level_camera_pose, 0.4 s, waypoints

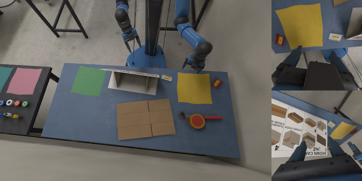R -52 769 600, 31 87 -38, 89 -12 45, 69. L 338 844 462, 0 100 0, -92 0 38, 94. Base. Camera 1067, -6 94 34, 100 6 0
R487692400531587462589488545069 L585711366500600500408500538094 B500500500

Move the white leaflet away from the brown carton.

R491689394545587478570481569062
